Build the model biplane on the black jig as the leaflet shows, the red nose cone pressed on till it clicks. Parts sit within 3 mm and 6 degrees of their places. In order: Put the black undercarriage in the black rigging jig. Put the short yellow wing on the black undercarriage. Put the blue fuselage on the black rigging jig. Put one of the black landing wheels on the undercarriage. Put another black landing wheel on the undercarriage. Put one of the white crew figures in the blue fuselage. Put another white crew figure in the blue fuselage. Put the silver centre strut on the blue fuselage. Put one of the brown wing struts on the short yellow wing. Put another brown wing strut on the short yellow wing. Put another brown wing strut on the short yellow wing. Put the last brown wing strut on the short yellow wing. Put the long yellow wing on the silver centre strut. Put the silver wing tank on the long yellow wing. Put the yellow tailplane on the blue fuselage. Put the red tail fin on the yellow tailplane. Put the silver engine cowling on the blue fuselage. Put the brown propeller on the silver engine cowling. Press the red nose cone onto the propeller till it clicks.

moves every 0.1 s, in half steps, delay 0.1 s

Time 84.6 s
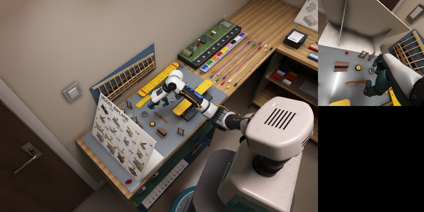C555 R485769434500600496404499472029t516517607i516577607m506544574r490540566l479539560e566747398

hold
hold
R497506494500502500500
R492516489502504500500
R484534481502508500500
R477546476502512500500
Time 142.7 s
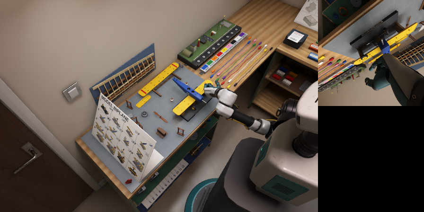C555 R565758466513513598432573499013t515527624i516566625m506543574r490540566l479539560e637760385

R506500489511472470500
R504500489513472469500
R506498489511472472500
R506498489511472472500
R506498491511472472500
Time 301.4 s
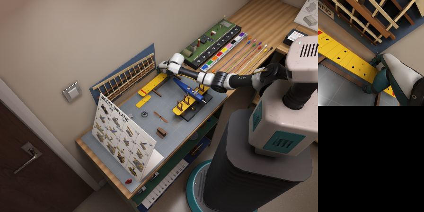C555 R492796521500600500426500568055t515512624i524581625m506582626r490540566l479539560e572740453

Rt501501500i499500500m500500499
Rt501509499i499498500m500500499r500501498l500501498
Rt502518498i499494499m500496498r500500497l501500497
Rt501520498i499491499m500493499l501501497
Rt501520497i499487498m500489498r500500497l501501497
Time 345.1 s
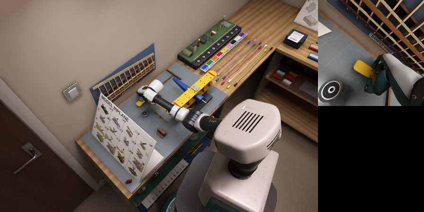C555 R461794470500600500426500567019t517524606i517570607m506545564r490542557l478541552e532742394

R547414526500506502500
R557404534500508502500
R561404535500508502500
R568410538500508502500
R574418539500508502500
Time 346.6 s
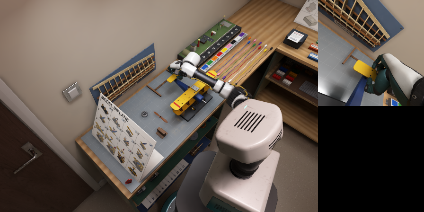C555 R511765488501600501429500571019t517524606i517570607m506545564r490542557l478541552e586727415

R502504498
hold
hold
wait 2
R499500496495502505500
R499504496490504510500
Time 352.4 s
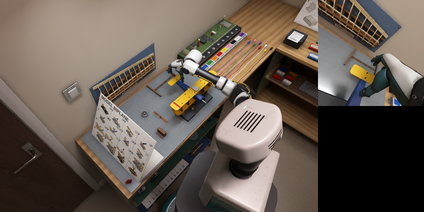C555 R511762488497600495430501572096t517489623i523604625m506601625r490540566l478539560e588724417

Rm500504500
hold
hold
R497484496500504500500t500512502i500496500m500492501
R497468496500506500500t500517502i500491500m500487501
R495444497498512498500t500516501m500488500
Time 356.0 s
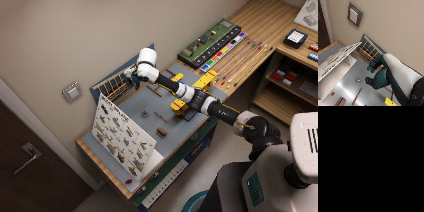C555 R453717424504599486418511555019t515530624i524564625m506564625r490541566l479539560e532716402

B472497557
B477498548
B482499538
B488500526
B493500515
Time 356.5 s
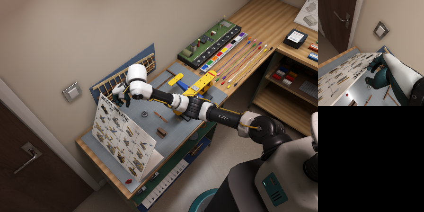C555 R446716401506599487409511540019t515530624i524564625m506564625r490541566l479539560e527716394

hold
hold
hold
hold
hold
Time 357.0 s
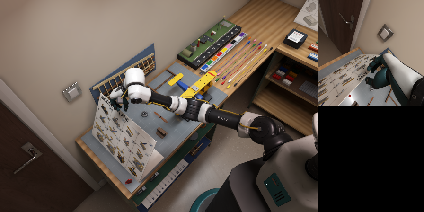C555 R444717399507599487408511538019t515530624i524564625m506564625r490541566l479539560e527716393

hold
hold
hold
hold
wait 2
R504504489500504500500
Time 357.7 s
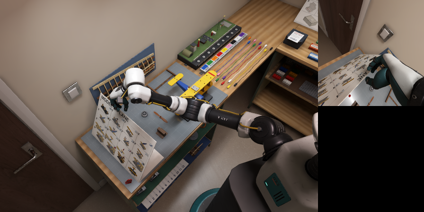C555 R444717399507599487408511538019t515530624i524564625m506564625r490541566l479539560e527716393

R504514479502508500500
R504530465502514500500
R503542453504520499500
R503558438506526499500
R503568426506530501500
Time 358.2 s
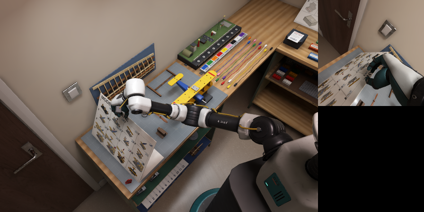C555 R445725390505599488414511551019t515530624i524564625m506564625r490541566l479539560e527725385

R503576418506534501500
R505578416506536501500
R505580416506536499500
R505580416506536499500
R505580416508536499500
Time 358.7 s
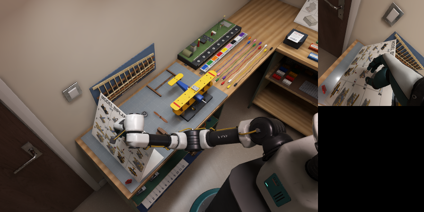C555 R445745370502600491433508574019t515530624i524564625m506564625r490541566l479539560e528740359

R505580416508536501500
R503580416508536501500
R503580418506536501500
R504578420506536501500
R504576424506534501500
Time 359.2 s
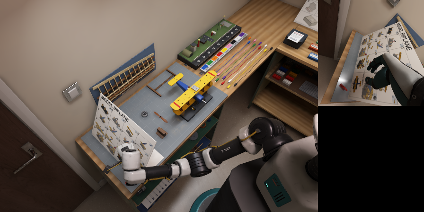C555 R445766350500600497459503591019t515530624i524564625m506564625r490541566l479539560e532744336

R504570432504530501500
R504562444504524499500
R503548461502518500500
R503538473502512500500
R501522486
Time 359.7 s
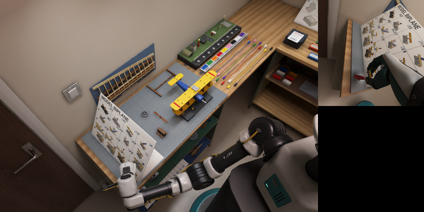C555 R446781338500600500477500597019t515530624i524564625m506564625r490541566l479539560e531741325

R503512493
hold
hold
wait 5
R502496502
hold
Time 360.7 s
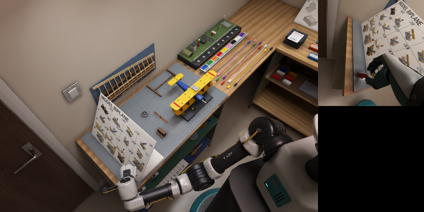C555 R446783337500600500478500597019t515530624i524564625m506564625r490541566l479539560e531741325

hold
hold
R504508499
R504518501
R504528501
R502530502
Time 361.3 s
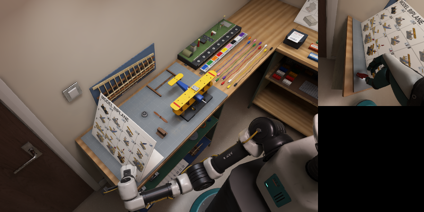C555 R446786338500600500478500597019t515530624i524564625m506564625r490541566l479539560e532741325

R502528500
R502522500
hold
hold
hold
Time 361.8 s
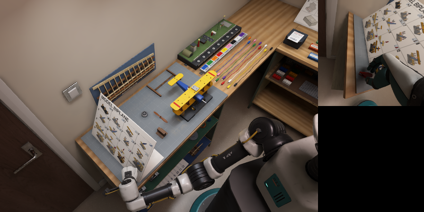C555 R446791338500600500478500597019t515530624i524564625m506564625r490541566l479539560e532742326

hold
Rt500504500i500497500m500496500
hold
Rt500504500i500496500m500496500
Rt500504500i500496500m500496500
Rt500504500i500496500m500496500
Ri500496500m500496500
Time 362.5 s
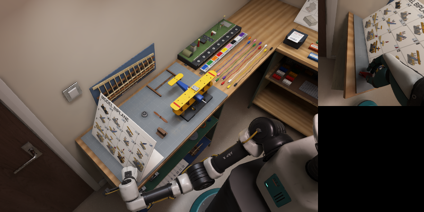C555 R446791338500600500478500597009t515535624i524559625m506558625r490541566l479539560e532742326

Rt500504500i500496500m500495500
Rt500504500i500496500m500496500
Rt500504500i500496500m500495500
Rt500501500i499500500m500499500
Rt500506498i499498499m500498498r500500499l500500499
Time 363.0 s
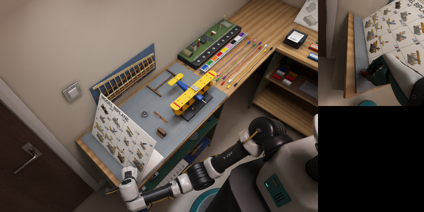C555 R446791338500600500478500597001t515538625i524555626m506553626r490541566l479539560e532742326

Rt501511496i499496498m500496497r500500497l500500497
Rt501513495i499494498m499494497
Rr500500497
Rt501512496m499493497r500500497l501501497
Ri499494498
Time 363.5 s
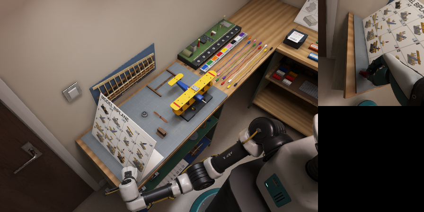C555 R446791338500600500478500597000t515540624i524555625m506554625r490540563l479539557e532742326

Rr500500497
Rr500500497l500500498
hold
R502492498r500501497l500500498
R502486498498498500500
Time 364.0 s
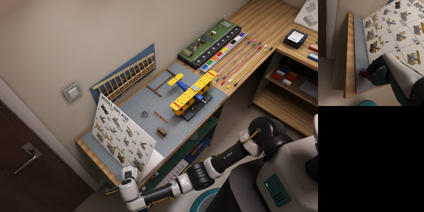C555 R446791338500600500478500597000t515539624i524554625m506553625r490540559l479540553e532742326

R502474500
R505466503500494500500m500494497r499501499l500501499
R505456505500490500500
R506450509500482500500
R507444515498476502500r500501499l500501499
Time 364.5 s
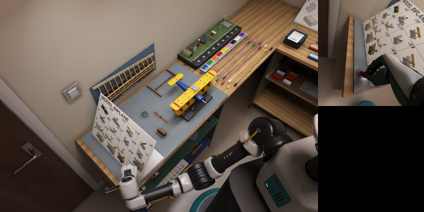C555 R446784339500600499473501596000t515539624i524554625m507553625r490542557l478541552e533743327

R508446519498468502500
R508446521498462502500
R508448523498460500500
R508448523498460500500
R509448525498458500500
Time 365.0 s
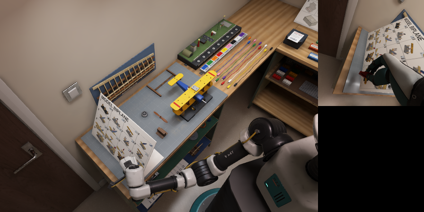C555 R447772344499600498446502584000t515539624i524554625m507553625r490543556l478542551e538749334

R509448525496458503500
R509450525496458503500
R508448523498460500500
R510448523498460500500
R510448523498460500500
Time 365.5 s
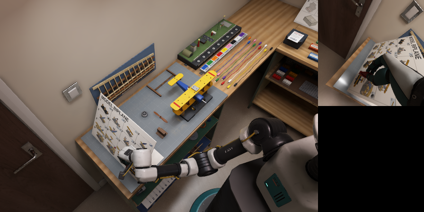C555 R449760350500600496420502560000t515539624i524554625m507553625r490543556l478542551e539750346

R509448525496458503500
R509448525496458503500
R511448524496460501500
R510448523498460500500
R508448523498460500500
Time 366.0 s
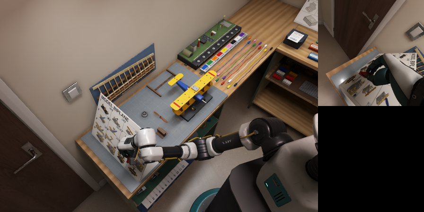C555 R451748356501600493404502529000t515539624i524554625m507553625r490543556l478542551e538747365

R508448523496458501500
R508448523496458503500
R508446523496458503500
R508448523496460501500
R508446523496460501500
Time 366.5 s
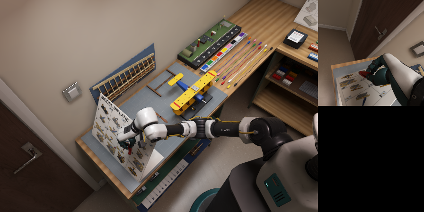C555 R452737362502600493400501494000t515539624i524554625m507553625r490543556l478542551e538735388

R508448523496458501500
R508448523496458503500
R508448523496460503500
R508448523496460501500
R508452519496464501500
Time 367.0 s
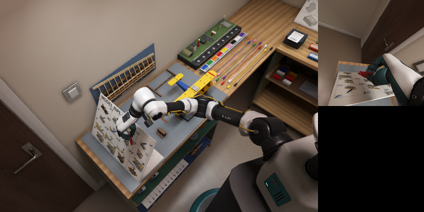C555 R454725369504600492408500460000t515539624i524554625m507553625r490543556l478542551e539718404

R507458515496468501500
R504468511498476500500
R503476508498482500500
R503486504498490500500
hold
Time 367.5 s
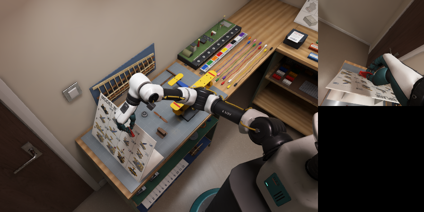C555 R455717372505599491420499440000t515539624i524554625m507553625r490543556l478542551e537712406

R502494500500498500500
hold
hold
hold
hold
R501498496
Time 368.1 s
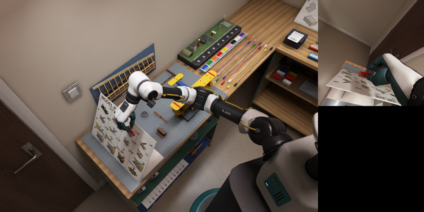C555 R455717373506599490421499439000t515539624i524554625m507553625r490543556l478542551e537712406

R501500496
hold
hold
hold
hold
B501495493
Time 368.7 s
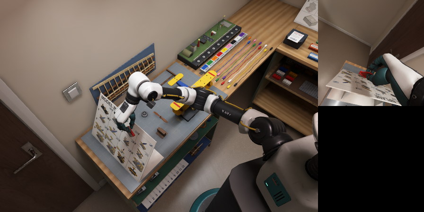C555 R455717372506599490421499439000t515539624i524554625m507553625r490543556l478542551e537712405

B501488482
B502478469
B502470456
B502462445
B501456437
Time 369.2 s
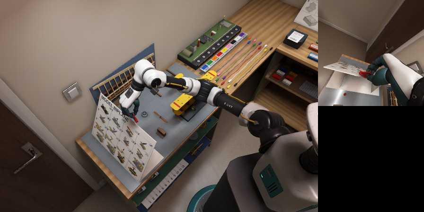C555 R460717401504599490414499449000t515539624i524554625m507553625r490543556l478542551e546712424

B502453433
B502451429
B501451429
B501452430
B501456436
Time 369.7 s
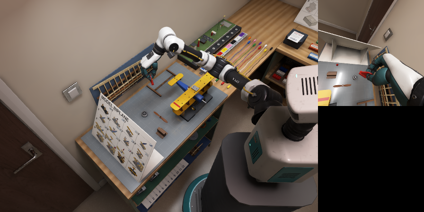C555 R482717457502599489404499472000t515539624i524554625m507553625r490543556l478542551e571712458

B502460442
B502468453
B501476464
R498494490502500500500 B501485477
B500493490
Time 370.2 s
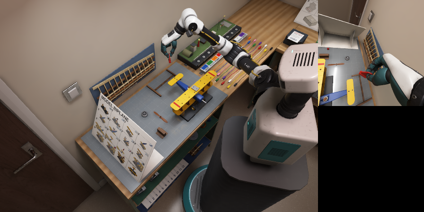C555 R504717489500599489401498488000t515539624i524554625m507553625r490543556l478542551e590712476

hold
hold
hold
hold
hold
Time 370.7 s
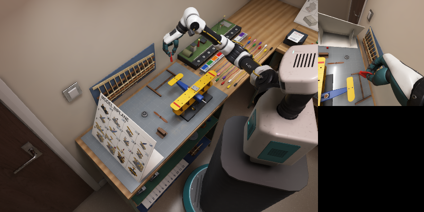C555 R504717489500599490401499488000t515539624i524554625m507553625r490543556l478542551e591712476

hold
hold
hold
hold
hold
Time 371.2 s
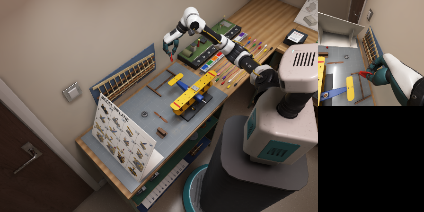C555 R504717489500599489401499488000t515539624i524554625m507553625r490543556l478542551e591712476

hold
hold
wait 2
R502502498500496500500
R504510497502492502500
R506522497502486502500
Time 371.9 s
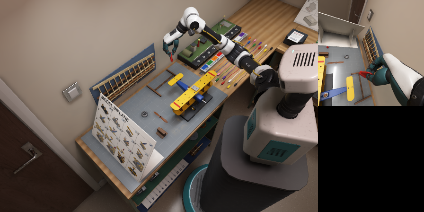C555 R504718489500599490401498486000t515539624i524554625m507553625r490543556l478542551e592712476

R508530497502480502500
R508540497503474504500
R509550496505470505500
R511558496505466505500
R511560496505462503500
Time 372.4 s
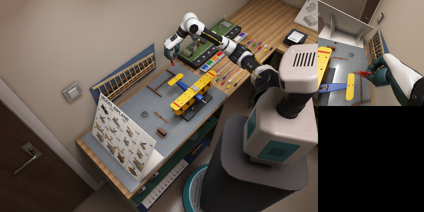C555 R506730489499600493407497464000t515539624i524554625m507553625r490543556l478542551e596713476

R509558496505462503500
R509560496505462503500
R509560496505464505500
R509558496505466505500
R509552496505470503500t502512496m499495498
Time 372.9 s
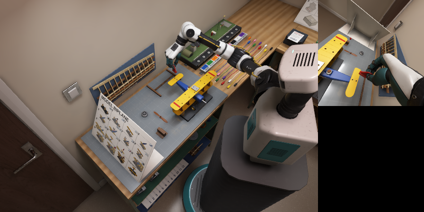C555 R508745489497600496423496437000t515539624i524554625m507553625r490543556l478542551e594719473

R509548496502474502500
R506540497502482502500
R503530495502488502500
R503520495
R502510498
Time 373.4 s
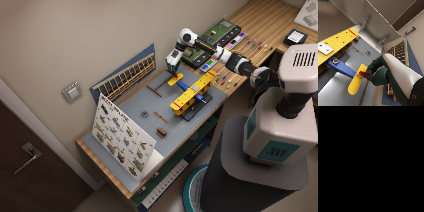C555 R509755489496600498433496426000t515539624i524554625m506554625r490543556l478542551e592723471

hold
R500498498
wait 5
R504494497
hold
hold
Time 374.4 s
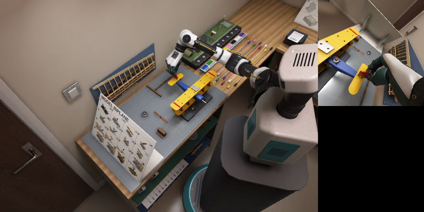C555 R509756489496600498433496426000t515539624i524554625m506554625r490543556l478542551e592723471

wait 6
R502500500500502500500
R504504501500504500500
R504506501
R504506499
R502504498
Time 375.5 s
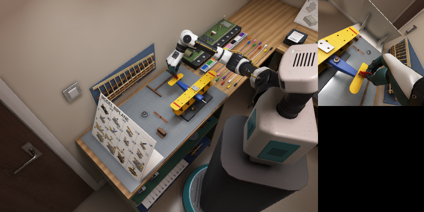C555 R510757490496600498431496427000t515539624i524554625m506554625r490543556l478542551e593724471

R501504496
R499504496
R501504496
R502502498
R502500498
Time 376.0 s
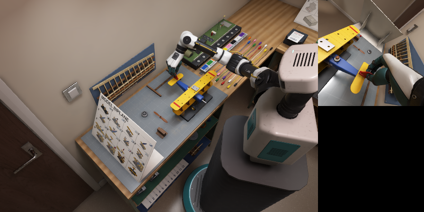C555 R510759490497600498432496427000t515539624i524554625m506554625r490543556l478542551e593724470

hold
hold
hold
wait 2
R502502498
R502504498
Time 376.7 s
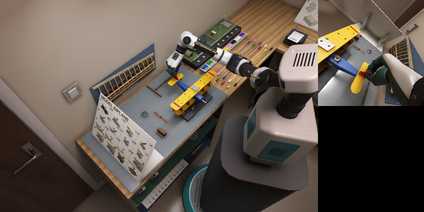C555 R510759490496600498432496427000t515539624i524554625m506554625r490543556l478542551e593724470

hold
hold
hold
Rt500506498i499497499m500497499
Rt499500500i500499500m500499500
Rt500498500i500502500m500502500
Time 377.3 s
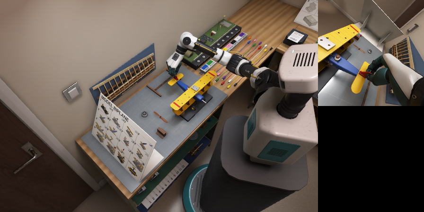C555 R510760490496600498432496427001t515539624i524555625m506554626r490543556l478542551e593725470

Rt500496500i500504500m500504500
Rt500496500i500505500m500505500
Rt500497500m500505500
Rm500503500r500498503l500499501
Rr500498506l501498505
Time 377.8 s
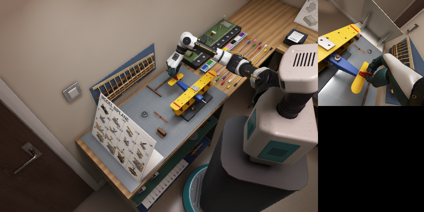C555 R510760490496600498432496427011t515534625i524560626m506560626r490542556l478542551e593725470

R499494496r500499505l500498504
R499490496r500500503l501499506
R502480498r500500502l500499504
R502468498r500500502l501499504
R502462498r500500502l500500502
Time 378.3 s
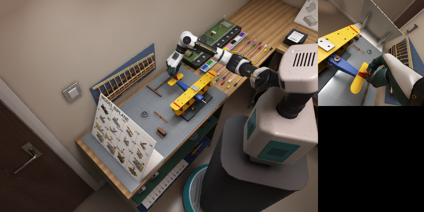C555 R510757490496600498432496427011t515534624i524560626m506560626r490541563l478539558e593723471

R501466496r500500502
R502474498r500500502
Rr500500502
hold
hold
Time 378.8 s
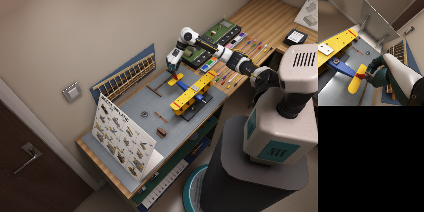C555 R510752490497600498431496427011t515534624i524560626m506560626r490541566l478539559e593722472

R493492497500506500500t500494500i500505500m500505500
R487484498500510498500t500482500i500517500m500517500
R476474500500516498500t500478500i499521500m500521500
R470468503502522498500
R464466503500524500500i500508500
R466466502500524500500
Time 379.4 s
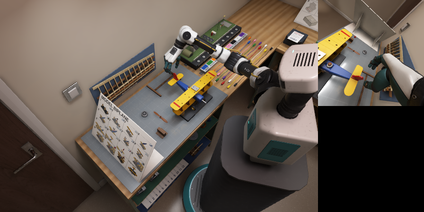C555 R505748491498600498423497436053t515513625i523580626m506581626r490541566l478539559e588722471

R472470501500520500500
R480478502500514500500
R490486500
hold
hold
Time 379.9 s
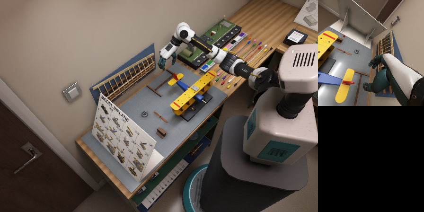C555 R499743491497600498416496446056t515511624i524582626m506582626r490541566l478539559e584723469

hold
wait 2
B501506497
B504516492
B508527486
R497494486502500500500 B511538481
